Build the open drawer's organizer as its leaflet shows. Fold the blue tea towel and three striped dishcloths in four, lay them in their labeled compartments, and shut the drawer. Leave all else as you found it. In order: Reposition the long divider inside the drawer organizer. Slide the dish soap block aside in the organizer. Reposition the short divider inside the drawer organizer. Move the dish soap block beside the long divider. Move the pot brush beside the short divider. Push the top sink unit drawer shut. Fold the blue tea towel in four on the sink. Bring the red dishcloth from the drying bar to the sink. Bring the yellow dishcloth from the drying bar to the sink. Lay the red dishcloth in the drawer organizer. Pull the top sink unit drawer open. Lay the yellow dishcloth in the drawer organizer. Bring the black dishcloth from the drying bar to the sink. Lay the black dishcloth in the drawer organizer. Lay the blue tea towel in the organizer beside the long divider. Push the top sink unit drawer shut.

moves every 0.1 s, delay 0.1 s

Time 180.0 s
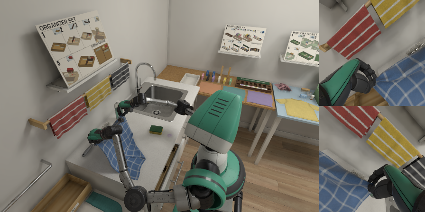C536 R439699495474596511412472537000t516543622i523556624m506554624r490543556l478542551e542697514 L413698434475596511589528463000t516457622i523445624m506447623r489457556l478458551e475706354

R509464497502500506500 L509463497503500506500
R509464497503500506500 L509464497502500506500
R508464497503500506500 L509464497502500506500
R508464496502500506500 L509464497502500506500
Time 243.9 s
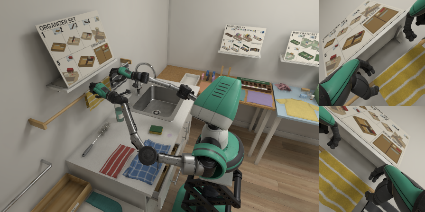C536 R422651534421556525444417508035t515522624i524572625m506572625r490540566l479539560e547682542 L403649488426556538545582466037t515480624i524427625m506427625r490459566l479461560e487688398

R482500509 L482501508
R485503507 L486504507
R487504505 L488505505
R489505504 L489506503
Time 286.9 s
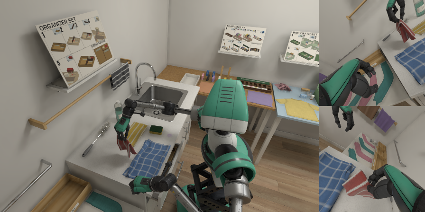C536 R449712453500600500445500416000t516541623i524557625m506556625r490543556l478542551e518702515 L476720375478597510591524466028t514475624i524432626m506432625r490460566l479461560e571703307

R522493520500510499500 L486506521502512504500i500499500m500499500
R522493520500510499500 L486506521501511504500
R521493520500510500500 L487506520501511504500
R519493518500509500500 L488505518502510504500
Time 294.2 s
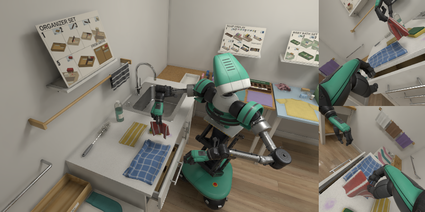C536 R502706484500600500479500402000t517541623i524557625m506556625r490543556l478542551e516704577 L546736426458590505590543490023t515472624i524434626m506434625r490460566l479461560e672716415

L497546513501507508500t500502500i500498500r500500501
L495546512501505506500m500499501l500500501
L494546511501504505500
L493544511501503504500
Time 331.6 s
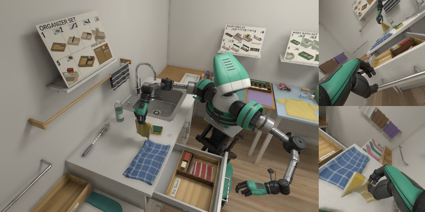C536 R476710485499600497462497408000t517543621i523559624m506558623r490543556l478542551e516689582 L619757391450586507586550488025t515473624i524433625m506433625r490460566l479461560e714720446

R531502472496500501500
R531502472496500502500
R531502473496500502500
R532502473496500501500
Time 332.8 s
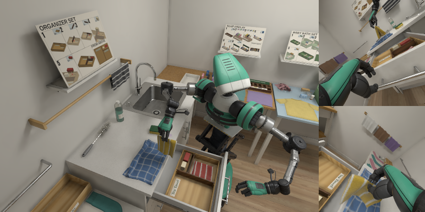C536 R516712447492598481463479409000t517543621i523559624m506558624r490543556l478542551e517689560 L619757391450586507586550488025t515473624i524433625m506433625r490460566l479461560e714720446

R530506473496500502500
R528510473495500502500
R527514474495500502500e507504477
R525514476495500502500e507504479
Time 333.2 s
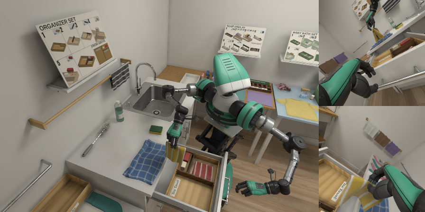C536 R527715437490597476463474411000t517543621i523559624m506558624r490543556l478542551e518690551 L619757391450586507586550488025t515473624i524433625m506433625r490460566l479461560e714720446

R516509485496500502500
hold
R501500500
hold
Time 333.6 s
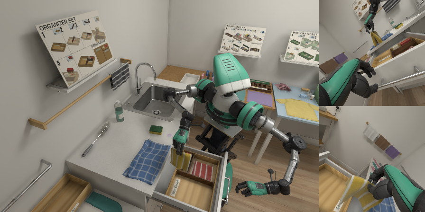C536 R534719429488595471464469412000t517543621i523559624m506558624r490543556l478542551e520691545 L619757391450586507586551488025t515473624i524433625m506433625r490460566l479461560e714720446

hold
hold
hold
R510508490498500501500
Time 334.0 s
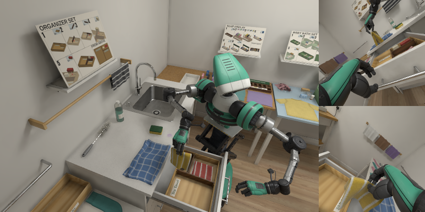C536 R534719429488595471464469412000t517543621i523559624m506558624r490543556l478542551e520691545 L619757391450586507586551488025t515473624i524433625m506433625r490460566l479461560e714720446

R520516480495500502500
R527521474494500503500
R526521474493501503500
R526521474493500503500e514513477
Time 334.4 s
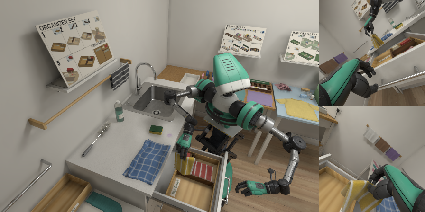C536 R540724422486593466465463414000t517543621i523559624m506558624r490543556l478542551e523695539 L619757391450586507586550488025t515473624i524433625m506433625r490460566l479461560e714720446

R525521476493500503500e516513476
R524520478494500502500e516514479
R522522480495500502500
R519522484495500502500
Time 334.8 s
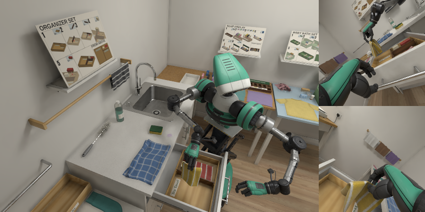C536 R551733411483589458466455418000t517543621i523559624m506558624r490543556l478542551e529701529 L619757391450586507586550488025t515473624i524433625m506433625r490460566l479461560e714720446

R516523487496500502500
R514524491497500501500
R512524494
R510522497498500501500e508511495
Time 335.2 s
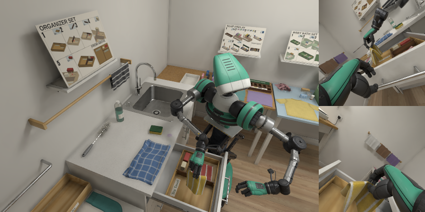C536 R558743405481587454467450420000t517543621i523559624m506558624r490543556l478542551e535708523 L619757391450586507586550488025t515473624i524433625m506433625r490460566l479461560e714720446

R510520499
R508518502
R508517506
R506514509
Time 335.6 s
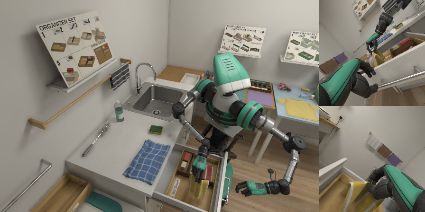C536 R562751404480586452467448421000t517543621i523559624m506558624r490543556l478542551e538713522 L619757391450586507586550488025t515473624i524433625m506433625r490460566l479461560e714720446

R505512511
R505511513
R505511514
R505510513
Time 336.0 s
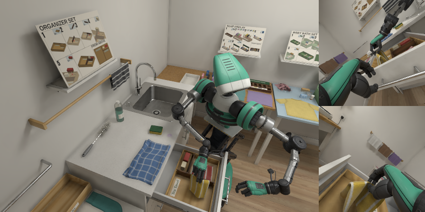C536 R565757409480586452467448421000t517543621i523559624m506558624r490543556l478542551e537717524 L619757391450586507586551488025t515473624i524433625m506433625r490460566l479461560e714720446

R505510513e496503505
R505509514
R505508514
R506507514501500500500
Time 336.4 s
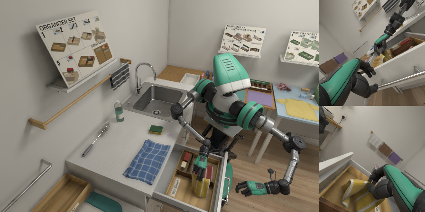C536 R567761414480586452467448421000t517543621i523559624m506558624r490543556l478542551e535719526 L619757391450586507586551488025t515473624i524433625m506433625r490460566l479461560e714720446

R505507515
R506506516502500499500
R506506516
R506505515502500500500
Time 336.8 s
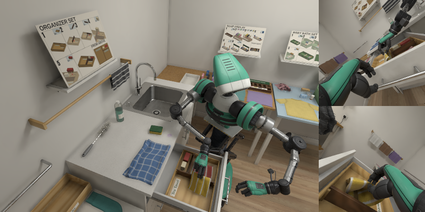C536 R569764420481586453467449420000t517543621i523559624m506558624r490543556l478542551e534721529 L619757391450586507585551488025t515473624i524433625m506433625r490460566l479461560e714720446

R506505515502500500500e496500505
R506506515502500499500e496499505
R505506515502500499500
R505507515502500499500
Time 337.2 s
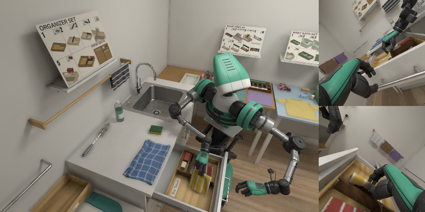C536 R572766427482587455466452419000t517543621i523559624m506558624r490543556l478542551e532722532 L619757391450586507585551488025t515473624i524433625m506433625r490460566l479461560e714720446

R506507515503500499500
R506507515503500499500
R505507514503500499500
R505507514
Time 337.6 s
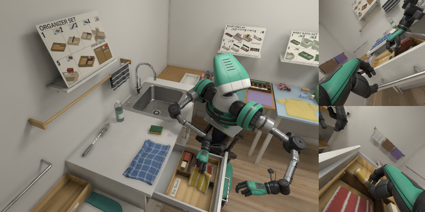C536 R575769433483589458466455418000t517543621i523559624m506558624r490543556l478542551e532723534 L619757391450586507586551488025t515473624i524433625m506433625r490460566l479461560e714720446

R505506514502500500500
R505506512502500500500
R504505509502500499500
R503503507e498498501
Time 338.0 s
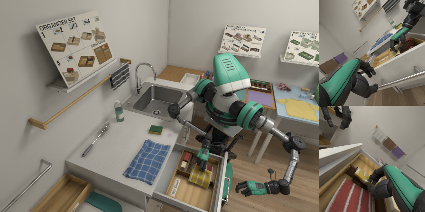C536 R577772439483590461465457416000t517543621i523559624m506558624r490543556l478542551e531725537 L619757391450586507586551488025t515473624i524433625m506433625r490460566l479461560e714720446

R501502504501500500500
R501501502
hold
hold
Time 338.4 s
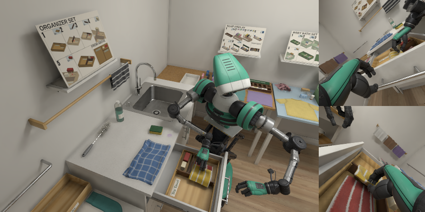C536 R578773441484591462465459416000t517543621i523559624m506558624r490543556l478542551e531725537 L619757391450586507586550488025t515473624i524433625m506433625r490460566l479461560e714720446

R500499500
hold
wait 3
R500500501501500499500
R501500503502499499500
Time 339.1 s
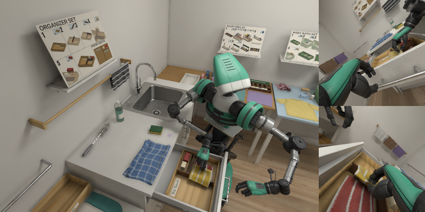C536 R578773441484591462465459416000t517543621i523559624m506558624r490543556l478542551e531725537 L619757391450586507586551488025t515473624i524433625m506433625r490460566l479461560e714720446

R502501505503499499500
R503501506504498499500
R504502507505498498500
R504502509507498497500
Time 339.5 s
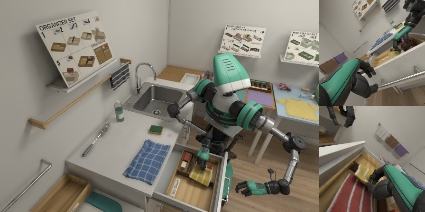C536 R579774443487593466466464413000t517543621i523559624m506558624r490543556l478542551e530724538 L619757391450586507586551488025t515473624i524433625m506433625r490460566l479461560e714720446

R504502510507498497500
R504502509507498498500
R503503509507498498500
R503503508507498498500
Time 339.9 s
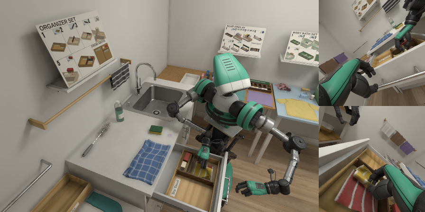C536 R581775446491596474468472410000t517543621i523559624m506558624r490543556l478542551e529723538 L619757391450586507586551488025t515473624i524433625m506433625r490460566l479461560e714720446

R503503508506499498500
R504503508506500498500
R504504508506500498500e499497499
R503504507506500498500e499496498
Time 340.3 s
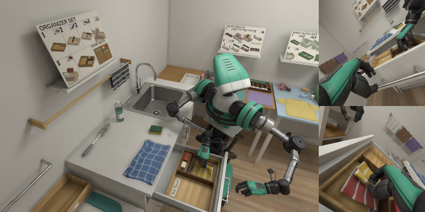C536 R582776450494598483468481407000t517543621i523559624m506558624r490543556l478542551e529723539 L619757391450586507586551488025t515473624i524433625m506433625r490460566l479461560e714720446

R503504507505500498500
R503504506505500498500
R502503506505500498500
R502503505505500499500
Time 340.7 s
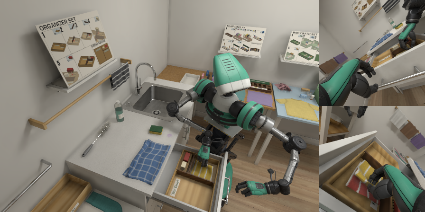C536 R584778453497599490468490406000t517543622i523559624m506558624r490543556l478542551e529722538 L619757391450586507586550488025t515473624i524433625m506433625r490460566l479461560e714720446

R501502504
R501501503502500499500
hold
hold
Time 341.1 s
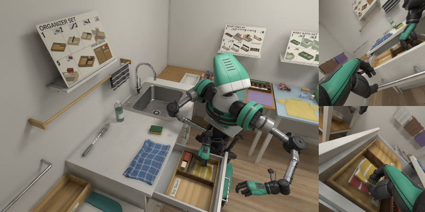C536 R584779455499600495468495405000t517543622i523559624m506558623r490543556l478542551e529722538 L619757391450586507586551488025t515473624i524433625m506433625r490460566l479461560e714720446

R500500500
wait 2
R500502500t499504499i500497499m500498499r500499502l500499501
R500503500t498494502i500501501m501502501r500499504l501498505
R500503501t498486502i501506501m501507501r500499506l501498507
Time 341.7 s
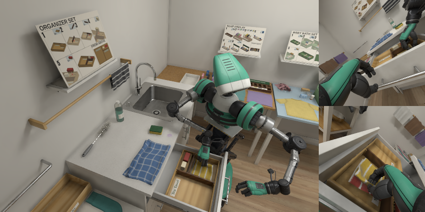C536 R584780455499600495468495405001t517543622i523559624m506558624r490542556l478542551e529722538 L619757391450586507586551488025t515473624i524433625m506433625r490460566l479461560e714720446

Rt498486502m501508502r500499504
Rm500505501l500499504
Rr500500502l500500502
Rt500499500r500500502
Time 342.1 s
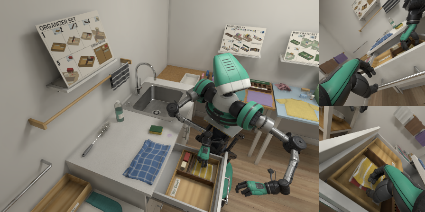C536 R584780455499600495468495405021t515529624i524565625m507565625r490541562l479539558e529723538 L619757391450586507586551488025t515473624i524433625m506433625r490460566l479461560e714720446

R500499500r500500502
R501497502r500500502
R502494503
R502490505r500499501
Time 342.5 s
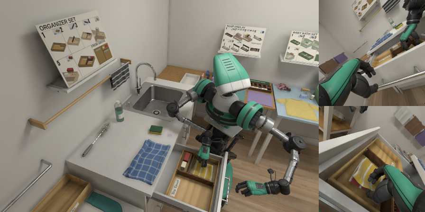C536 R585780456499600495468495405022t515528624i524565625m506565625r490541565l478540559e529722538 L619757391450586507586551488025t515473624i524433625m506433625r490460566l479461560e714720446

R502488505t500499500i500501500m500501500r500499501
R502484504
R501479502t500497500i500503500m500503500e497489497
R499472498e497484496
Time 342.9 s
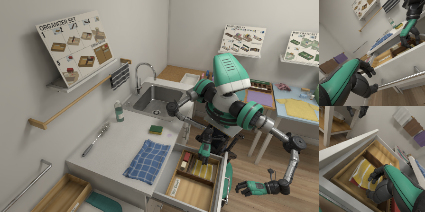C536 R585774457499600495468495405024t515527624i524566625m506566625r490540566l478540559e528721539 L619757391450586507586551488025t515473624i524433625m506433625r490460566l479461560e714720446

R499470496e498485495
R499479497
R500492499
hold
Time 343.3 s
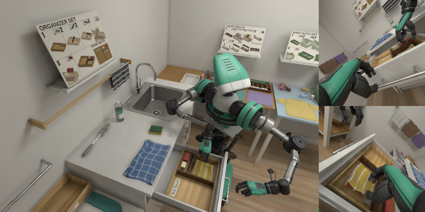C536 R585764456499600495468495405028t514525624i524568625m506568625r490540566l478540559e527716537 L619757391450586507586551488025t515473624i524433625m506433625r490460566l479461560e714720446

hold
R498495500499500500500m500501500 L500498500i500499500
R496489500498501501500t501499500i500501500 L499497499
R492480500498502501500m500501500 L498495499500499500500
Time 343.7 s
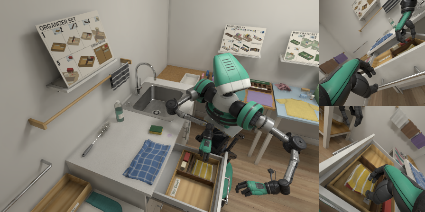C536 R584763456499600494468494405029t515525624i524568625m506569625r490540566l478540559e527715537 L619756391450586507586551488026t515473624i524433625m506433625r490460566l479461560e714720446

R488472500497503501500t500498500i500502500m500501500 L497493498t500501500m500499500
R484464499496504502500m500501500 L496491498
R483460499495504502500e492480506 L495490497500499501500i500499500
R480458499495505503500 L495489497e499496496
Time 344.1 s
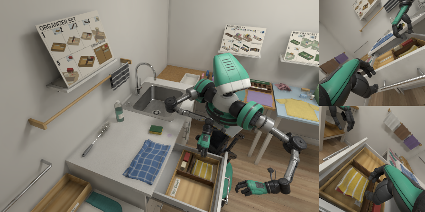C536 R579751456496599489464489407032t515523624i524570625m506570625r490540566l478540559e524711539 L617753390450586507586551489027t515474624i524432625m506432625r490460566l479461560e714720445

R479459498495505503500 L495489497500499501500t500501500m500499500e500494496
R477461496494504504500 L495489497
R475463494493504504500 L496490497500499501500i500499500
R472464493493504505500 L495489496
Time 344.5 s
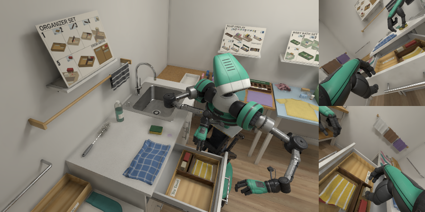C536 R569734455490598481459479411032t515523624i524570625m506570625r490540566l478540559e521703543 L615749388449586506585552490029t515475624i524432625m506431625r490460566l479461560e714718443

R471465492493504506500m500501500 L495489497500499501500t500501500m500499500
R470466491493504506500e495484511 L496489497
R470466491493504506500 L496490497500499501500t500502500i500499500
R470467491493503506500 L496489497
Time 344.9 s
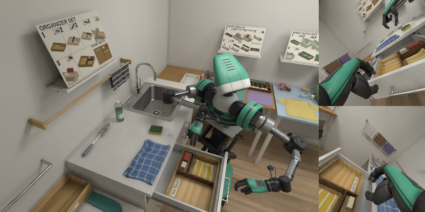C536 R556719451481594473456467417033t515523624i524570625m506571625r490540566l478540559e519697547 L613745387448585506585553491030t515476624i524431625m506430625r490460566l479461560e713717442

R470467491492503506500t500499500i500501500 L495489497500499501500m500499500
R470467491492504506500 L495489497
R470466491492504506500e498487508 L495490497500499501500i500499500
R470467491493504506500 L496490497
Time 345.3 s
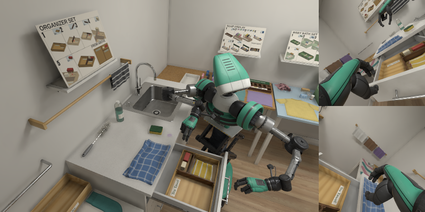C536 R543705447471589465455455423034t515522624i524571625m506571625r490540566l478540559e518692551 L611740386447584505584554492032t515477624i524430625m506429625r490460566l479461560e712716440

R470467491493504506500 L496489497500499501500t500501501m500499500
R470467491492504506500 L495489497
R470466491492503506500 L495490497500499501500t500501500i500499500
R470467492492503506500 L495490497
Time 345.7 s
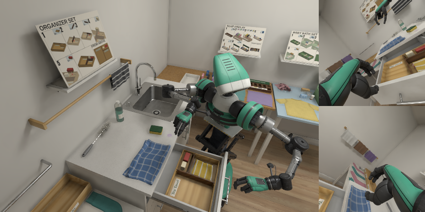C536 R530691444461582458455443431034t515522624i524571625m506571625r490540566l478540559e518688553 L609736384446584504584554493034t515478625i524429625m506428625r490460566l479461560e711715439

R470467491492504506500t500499500m500501500e501491501 L496489497500499501500t500501500m500499500
R470466491492504507500e501491501 L496489496
R470466491492504507500e502491498 L496489496500499501500i500499500
R470467491492504506500e502493497 L495490497
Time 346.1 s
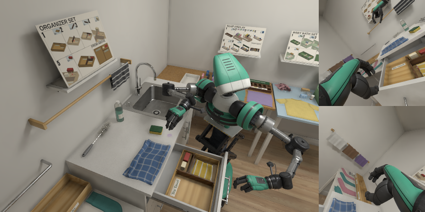C536 R516677440451573452458432439035t515522624i524571625m506572625r490540566l478540559e518685553 L607732383445583504583555495036t515479625i524428625m506427625r490460566l479461560e710714437

R470468491492504506500i500501500e502494497 L495490497500499501500t500501500m500499500
R470467491492503506500e503492495 L496489497
R471467492492503506500 L496489497500499501500
R474470492493503506500 L496491498
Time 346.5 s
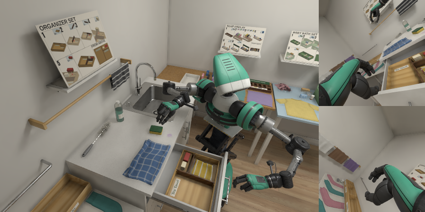C536 R503663436443563448461423449036t515522624i524572625m506572625r490540566l478540559e519681552 L605727382444583503582556496038t514480625i524427625m506427625r490460566l479461560e709712436

R478474493494503505500 L496492498499499500500
R484482495495502504500 L498494498
R490489497 L499496499500499501500
R494495499498501501500
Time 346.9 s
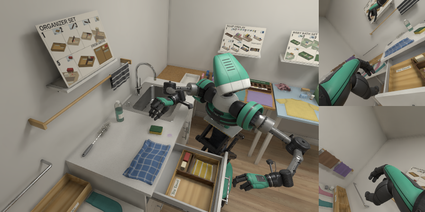C536 R494653433437556446464417456036t515521624i524572625m506572625r490540566l478540559e521679549 L604724381444583502582556496038t514480625i524427625m506426625r490460566l479461560e708711434

L500499500
R500500501 L500499500
hold
hold
hold
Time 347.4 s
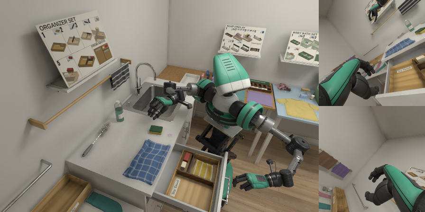C536 R493652433437555446464417457036t515521624i524572625m506572625r490540566l478540559e521679548 L604724381443582502582557497038t514480625i524427625m506426625r490460566l479461560e708711434

L500501499
L500502498501499499500
L499502498502498499500
L499503497502497499500e499503500
L499504496502497499500e497509500
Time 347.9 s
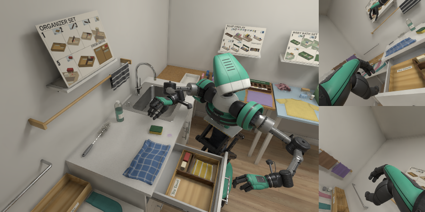C536 R493652433437555446464417457036t515521624i524572625m506572625r490540566l478540559e521679548 L604725380444583503583556499038t514480625i524427625m506426625r490460566l479461560e708711434

L498505495503496499500e496511500
L497506495503495500500e495509498
L495507494504495500500e495511499
L493507494504495499500e492513497
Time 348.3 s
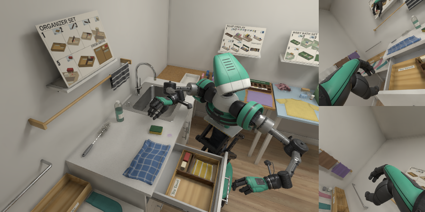C536 R494653433437555446464417457036t515521624i524572625m506572625r490540566l478540559e521679549 L603727378444583503583556507038t514480625i524427625m506426625r490460566l479461560e707715434

L491506493504495499500e490513496
L489507493505494499500e489514496
L486506494505494500500e487514495
L482504495504494500500e485514494
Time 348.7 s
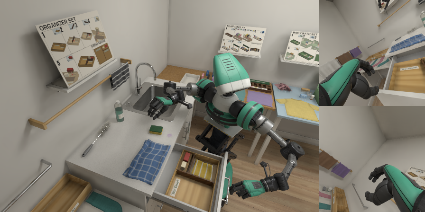C536 R494652433437555446464417457036t515521624i524572625m506572625r490540566l478540559e521679549 L598730375445584505583553517038t514480625i524427625m506426625r490460566l479461560e703720432

L478502495504494500500e483514493
L475501495504495500500e480513491
L472499496504495500500e478511490
R500499500 L468495497503495501500e477509489
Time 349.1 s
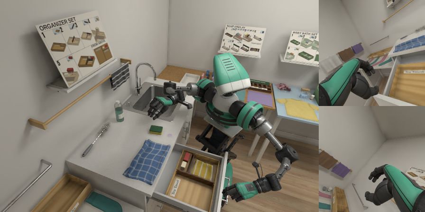C536 R493652433437555446464417457036t515521624i524572625m506572625r490540566l478540559e521679549 L587731373445583506581551528038t514480625i524427625m506426625r490460566l479461560e693726428

L465491499503495501500e474508488
L463488500502495501500e473505488
L461483501500495501500e472501487
L459479502499496502500
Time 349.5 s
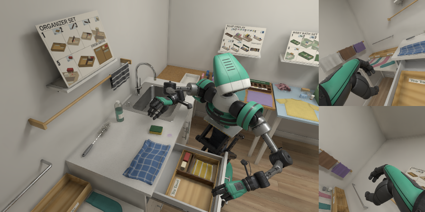C536 R493652433436555446464417457036t515521624i524572625m506572625r490540566l478540559e521679548 L573727373444583506579551534038t514480625i524427625m506426625r490460566l479461560e684728425

L458475504499496502500
L458470505497496502500e470491487
L460467507496496503500e472487487
L462463508495496503500e473485488
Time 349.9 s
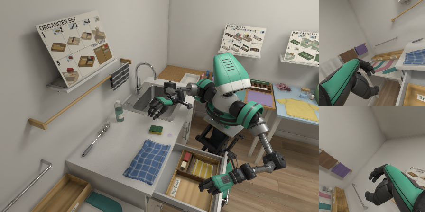C536 R493652433437555446464417457036t515521624i524572625m506572625r490540566l478540559e521679548 L555716375443582501576553536038t514480625i524427625m506426625r490460566l479461560e671726419

L463461509494495503500e472483489
L465457510493495504500e474479490
L468456512492496504500e476477491
L472455512492496504500e478476492
